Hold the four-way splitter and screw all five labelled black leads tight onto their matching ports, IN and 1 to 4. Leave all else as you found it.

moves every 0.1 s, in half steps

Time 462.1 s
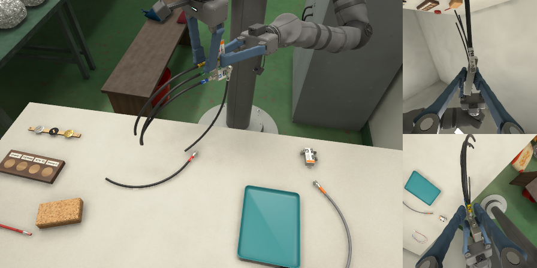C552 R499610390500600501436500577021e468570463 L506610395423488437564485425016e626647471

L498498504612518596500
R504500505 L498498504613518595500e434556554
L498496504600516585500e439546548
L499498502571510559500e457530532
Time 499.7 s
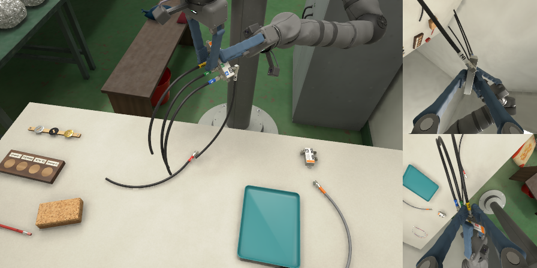C552 R501610391504600504436500576010e469570462 L506610395424488437548423457016e633636464

R502502501501500498497
R502502501501500498497
R501502503500500500497
R501502503500500500497
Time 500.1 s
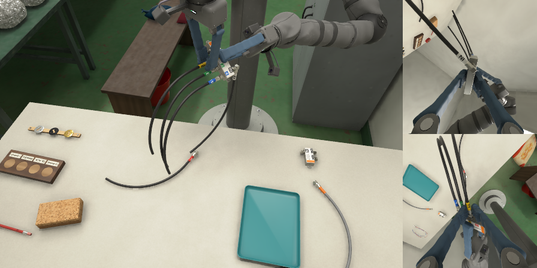C552 R501610391504600504436500576010e468570462 L506610395424488437548423457016e633636464

hold
hold
hold
hold
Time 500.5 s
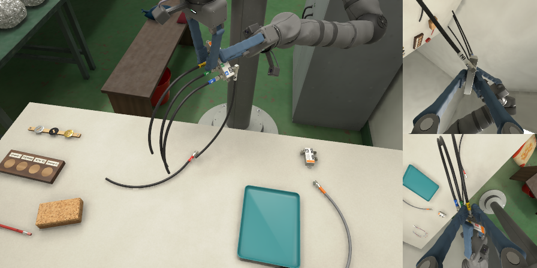C552 R501610391504600504436500577010e468570463 L506610395423487437548423457016e633636464

R500502500500500500511
hold
hold
hold
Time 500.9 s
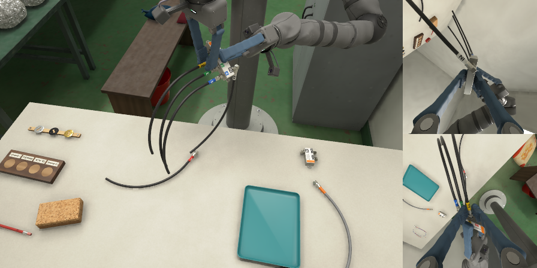C552 R500610391504600503436500577010e468570463 L506610395423487437548423457016e633636464

L501498498
hold
hold
hold
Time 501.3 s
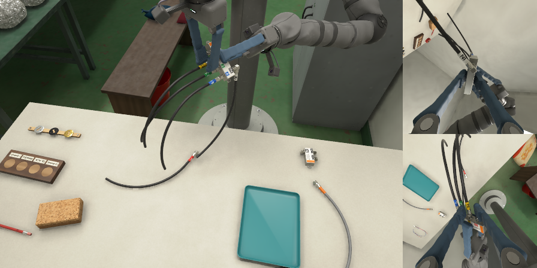C552 R500610391504600503436500577021e468570463 L507610395424488437548423457016e633636464

L498496499503500504500
L497498501532506530500
L496498503570512561500
L495500504601516588500
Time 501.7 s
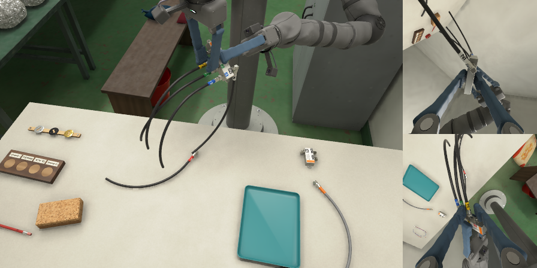C552 R500610391504600503436500577021e468570463 L506610395424487437555435447016e632639465

L496500503619520602500
R500500500 L496502503626520605500
L498500504626520608500
L498500504628520609500
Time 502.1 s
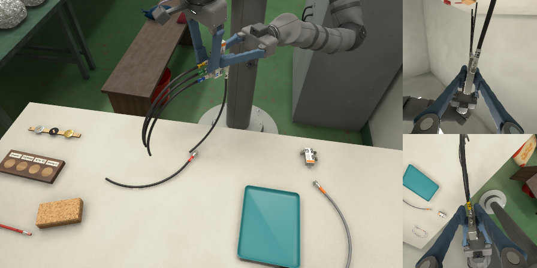C552 R501611391504600504436500577021e468570463 L506610395424487437562512423016e623650474

L498498504624520605500
L499498502594516580500
L499498502557510550500
hold
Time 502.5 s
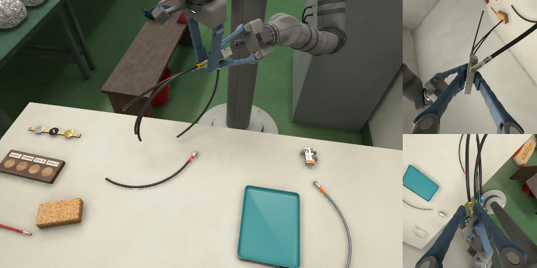C552 R500610391504600504436500577021e468570462 L505610396424488436536574443016e613658482

hold
hold
hold
hold
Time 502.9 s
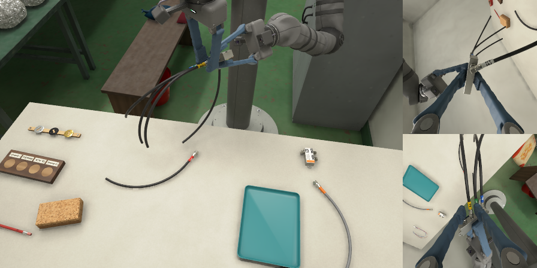C552 R500610391504600504436500577021e468570463 L506610396424488436532578447016e612659483

L498496499497500501500
R502502501501500498486
hold
hold
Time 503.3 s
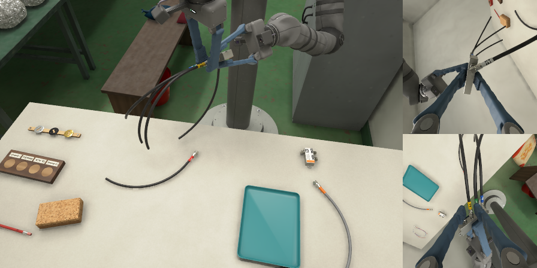C552 R500610391504600504436500577021e468570462 L506610396424488436533578446016e612659483

hold
hold
hold
hold
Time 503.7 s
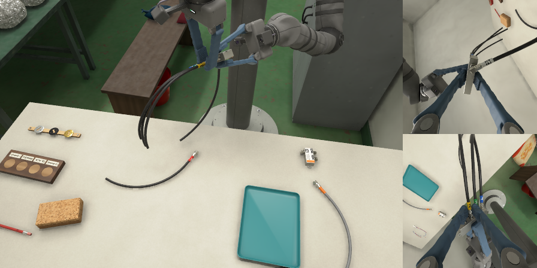C552 R500610391505600504436500577010e468570463 L506610396424487436533578446016e612659483

R503502499500500500497
R502502501500500500497 L499498502482498486500
R502502501500500500497 L500500500448492457500
L500500500412486427500
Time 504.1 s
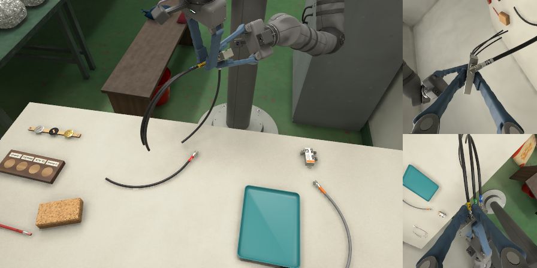C552 R500610391504600504436500577010e468570462 L506610396424487436538572441016e613658482

L501500498387482405500
L502500496376480395500
L502500496373480394500
L503498495371480393500e570416435
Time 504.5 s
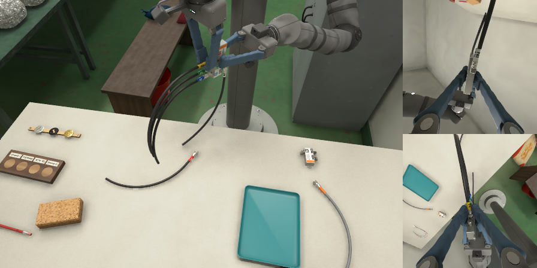C552 R500610391505600504436500577010e468570463 L506610395424487436564501423016e624650474

L503498495371478393500e564412436
L505498496389480406500e551418445
L504498497423486435500e532444465
R502502501500500500497 Le516470481
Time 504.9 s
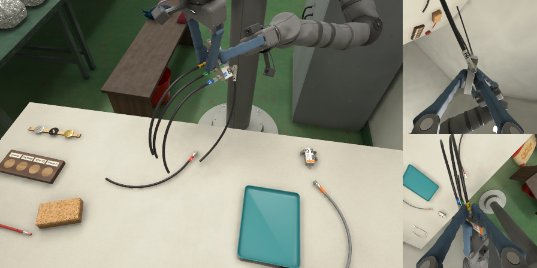C552 R500610391505600504436500577010e468570462 L506610395424487437552430452016e632638465

R502502501500500500497 L502498496
R500502500500500500497
R500502500500500500497
R500502500500500500497
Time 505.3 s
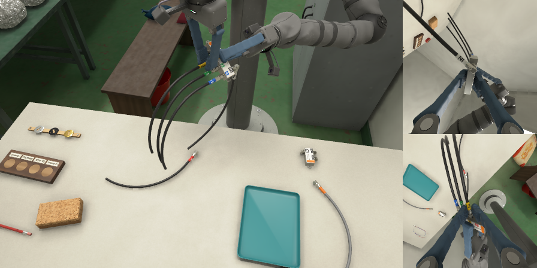C552 R501611391505600504436500576010e468570462 L506610395424487437548423457016e633636464

R500502500500500500497
R500502500500500500497
R500502500500500500497
R499502502499500502497
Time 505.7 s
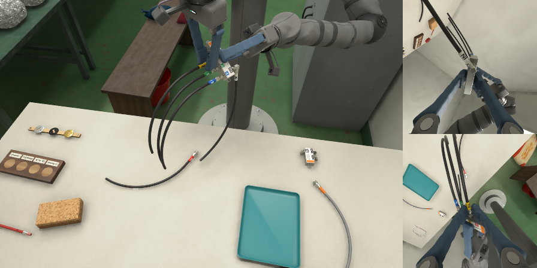C552 R501611391505600504436500576010e468570462 L506610395424488437548423457016e633636464

R499500502499500502497
R499502502500500500497
hold
hold
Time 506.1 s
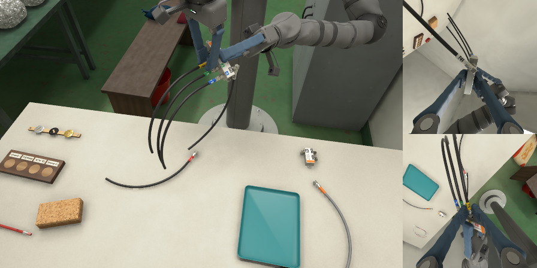C552 R501611391505600504436500576010e468570463 L506610395424488437548423457016e633636464

hold
hold
R500502500501500503497
R500500500501500503497
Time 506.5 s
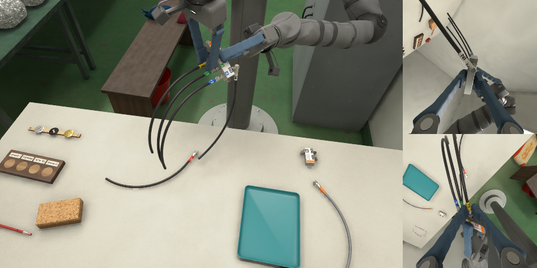C552 R501611391505600504435500576010e468570462 L506610395424488437548423457016e633636464

hold
R499502502500500500500
R499502502
hold
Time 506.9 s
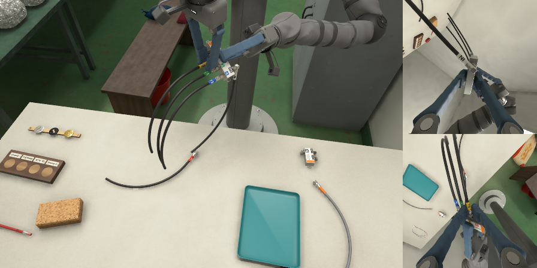C552 R501610391504600504435500576010e469570462 L506610395424487437548423457016e633636464

R500502500500500500497
R500502500500500500497
R500502500500500500497
R499502502500500500511
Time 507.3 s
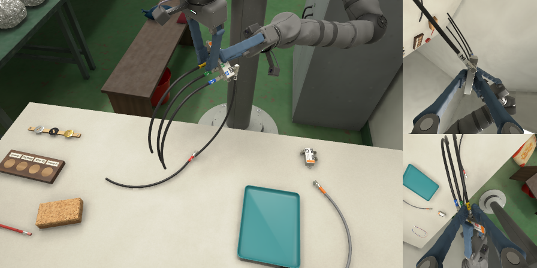C552 R501611391505600504435500576010e469570462 L506610395424488437548423457016e633636464

hold
hold
hold
R502502501
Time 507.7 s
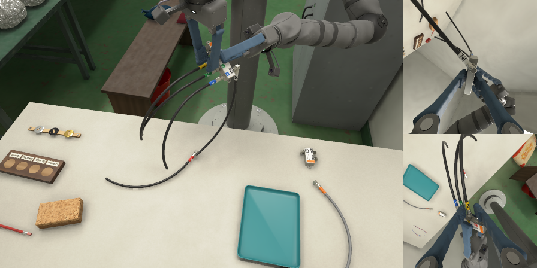C552 R500610391505600504435500576021e468570463 L507610395424488436548423457016e633636464

hold
L498496499505502507500
L497498501536506534500
L495498502572512564500
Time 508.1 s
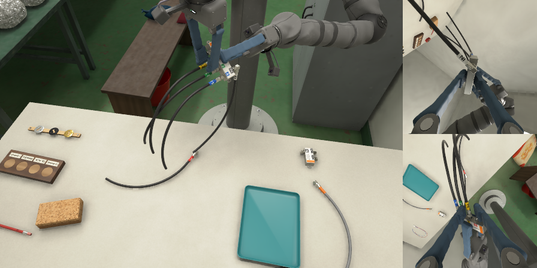C552 R500610391505600504435500576021e468570463 L507610395424488436550427454016e633637464

R500502500 L494500503604518590500
L495500504620520603500
L498500504627520606500
L497500505628520609500
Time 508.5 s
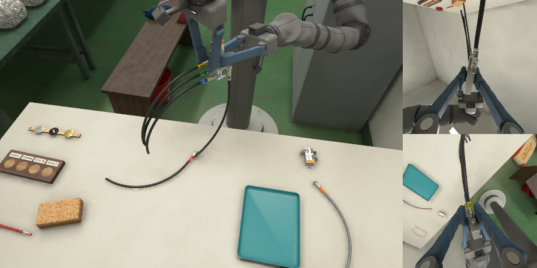C552 R501611391505600504435500576021e468570462 L506610395424487436565492424016e625648472

L497498505628520609500
L497498505622520604500
L498496504588514577500
L500498500552508547500
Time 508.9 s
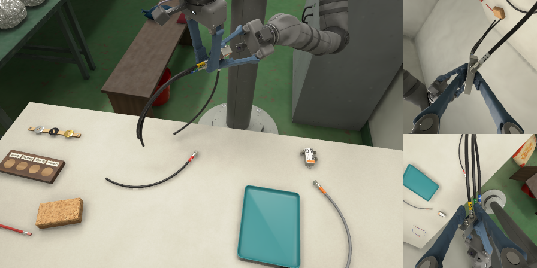C552 R500611391505600504436500577021e468570462 L505610396424488436540568439016e614658481

L500496500522504523500
hold
hold
hold
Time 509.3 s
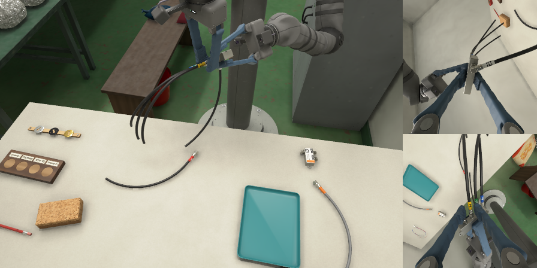C552 R500610391504600504436500577021e469570462 L506610396424488436533578446016e612659483

hold
R502504501500500500500
R502504501500500500486
hold
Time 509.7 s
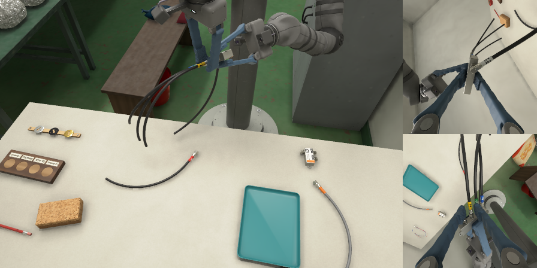C552 R500610391504600504436500577021e469570462 L506610396424488436533578446016e612659483

hold
hold
hold
hold
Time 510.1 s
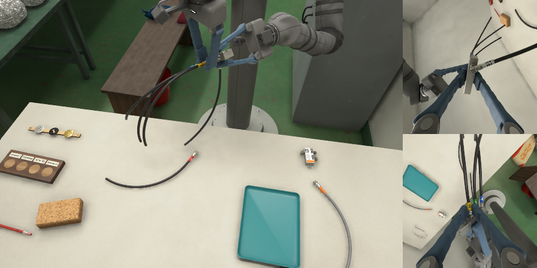C552 R500610391504600504436499577010e469570462 L506609396424488436533578446016e612659483

hold
R503502499500500500497
R503502499500500500497 L497500501482498486500
R503502499500500500497 L498500499448492457500
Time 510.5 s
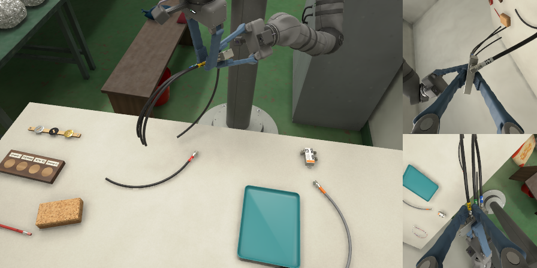C552 R500610391504600504436499577010e469570462 L506609396424487436534577445016e612659483

R504502500500500500497 L498502499412486427500
R504502500500500500497 L501502498387482405500
R504502500500500500497 L502502496376480395500
R504502500500500500497 L502502496372480391500
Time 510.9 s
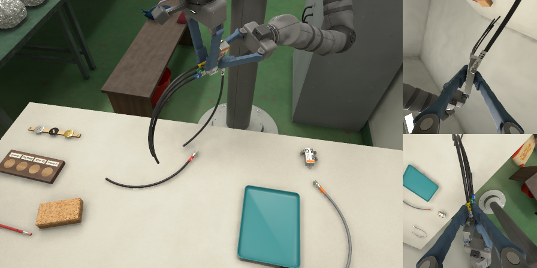C552 R500610391504600504436499577010e469570462 L506610395425487436561523424016e620653476

R504502502500500500497 L502500496372480391500e573414432
R504502502498500499497 L505500496370480390500e568408434
R504502502498500499497 L505498496387482405500e554418444
R502502501501500498497 L503498495421486435500e534442464
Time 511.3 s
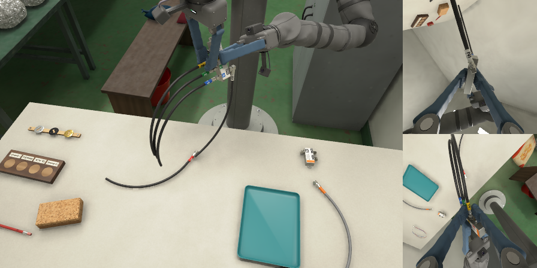C552 R500610391504600504435500576010e468570463 L506610395424487437557441443016e631641467

R502502501501500498497 L502498496458492465500e516470481
R502502501501500498497 Le506488492
R502502501500500500497
R502502501500500500497
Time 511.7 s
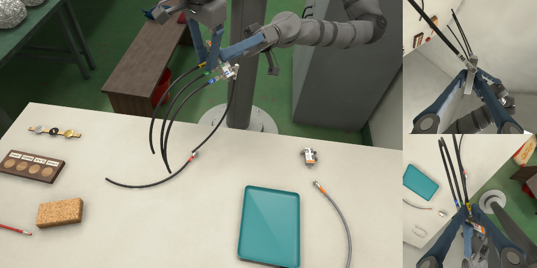C552 R501610391505600504435500576010e468570462 L506609395423488437548424457016e633636464

R502502501500500500497
R502502501500500500497
R500502500500500500497
R500502500500500500497
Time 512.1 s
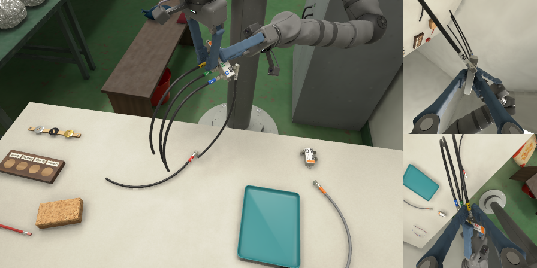C552 R501610391505600504435500576010e468570463 L506609395423488437548423457016e633636464

R500502500502500501511
hold
hold
hold
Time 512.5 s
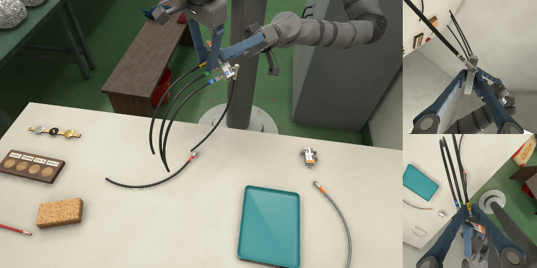C552 R501611391504600504435500576010e469570462 L506610395424488437548424457016e633636464

hold
R502502501
hold
hold
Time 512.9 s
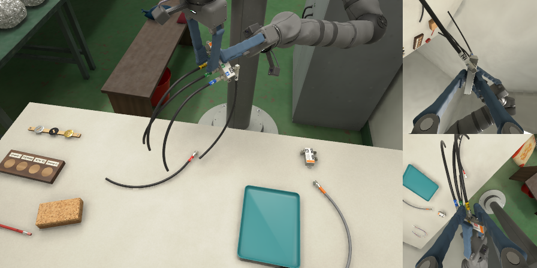C552 R500610391504600504435500576021e469570462 L507610395424488436548424457016e633636464

hold
L497498501520504522500
L497498501558510553500
L496500503593516582500
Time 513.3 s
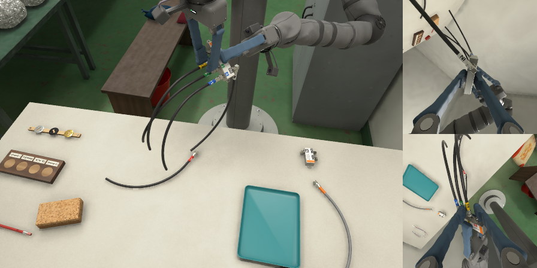C552 R500610391504600504435500576021e469570462 L507610395424488436553431450016e632638465

L496500503616520598500
L496502503624520605500
L496502503626520608500
L497500505628520609500
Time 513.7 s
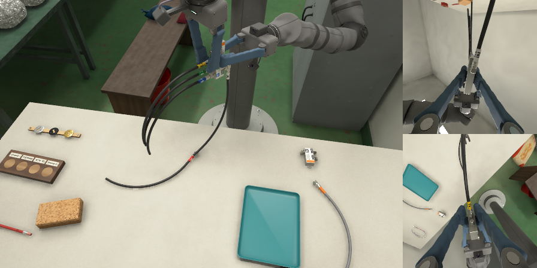C552 R501611391504600504435499576021e469570462 L506610395424488437563506423016e624649473

L498498504628520609500
L498498504604516590500
L499498502567510557500
L502496501534504531500
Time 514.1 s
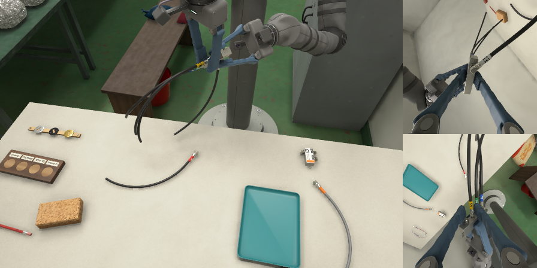C552 R501611391504600505436499576022e469570462 L505610396424488436537573442016e613658482

R500500500498500499500 L504496497
L504496497503500506500
hold
R497502501
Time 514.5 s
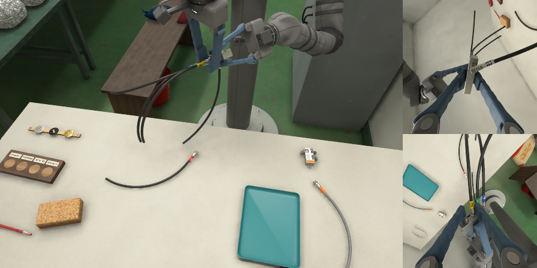C552 R501610391504600504436499577023e469570462 L505610396424488436533578446016e612659483

hold
hold
hold
R497502501500500500484
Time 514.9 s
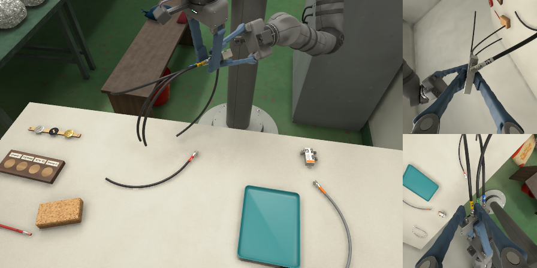C552 R501610391504600504436499577023e469570462 L505610396424488437532578446016e612659483

hold
hold
hold
L502496496
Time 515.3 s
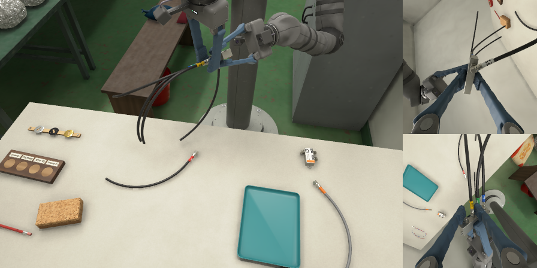C552 R501611391503600505436498577022e470570462 L505610396424488437533577446016e612659483

hold
hold
hold
R498500499496498495500
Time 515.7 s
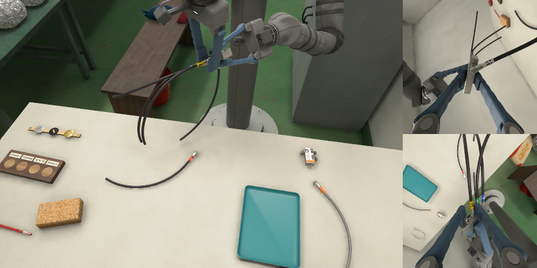C552 R501611391503600506436497577021e471569462 L505610396424488437533577445016e612659483

hold
hold
hold
hold
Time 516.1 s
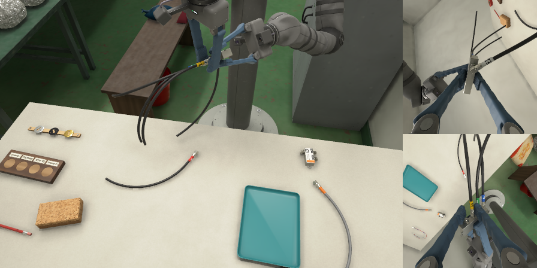C552 R501611391503600505436498577021e470570462 L505610396424488437533577445016e612659483

hold
hold
hold
hold
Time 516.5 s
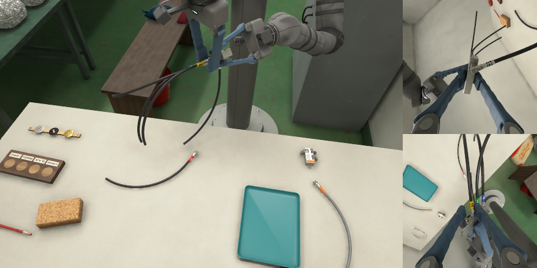C552 R501611391503600505436498577021e470570462 L505610396424488437533577445016e612659483

hold
hold
hold
hold
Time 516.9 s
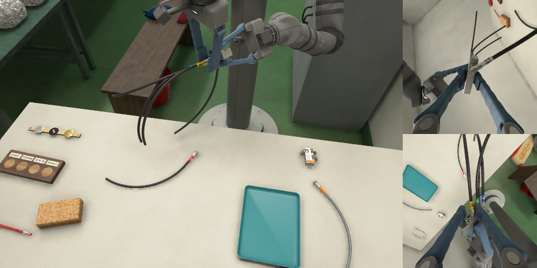C552 R501611391503600505436498577021e470570462 L505610396424488437533577445016e612659483

hold
hold
hold
hold
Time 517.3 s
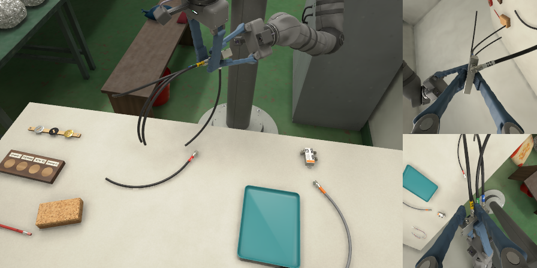C552 R501611391503600505436498577021e470570462 L505610396424488437533577445016e612659483

hold
hold
hold
hold
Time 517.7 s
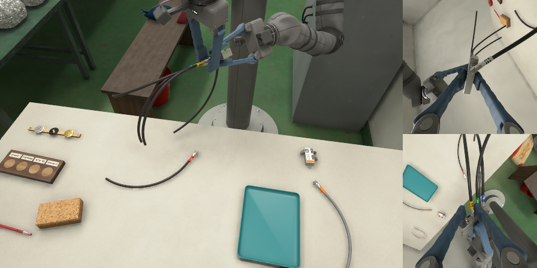C552 R501611391503600505436498577021e470570462 L505610396424488437533577445016e612659483

hold
hold
hold
hold
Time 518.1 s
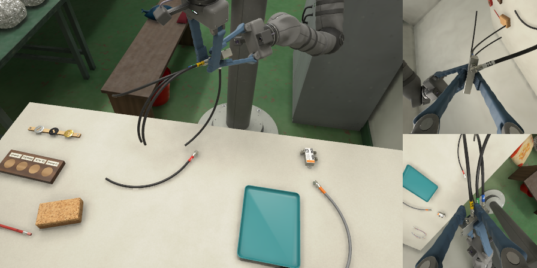C552 R501611391503600505436498577021e470570462 L505610396424488437533577445016e612659483

hold
hold
hold
hold
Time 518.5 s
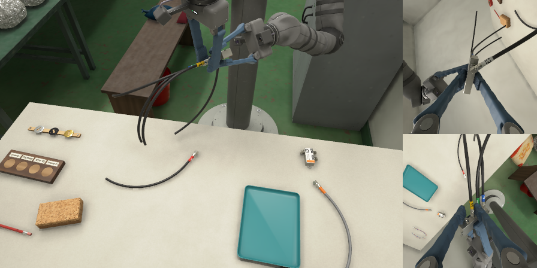C552 R501611391503600505436498577021e470570462 L505610396424488437533577445016e612659483

hold
hold
hold
hold
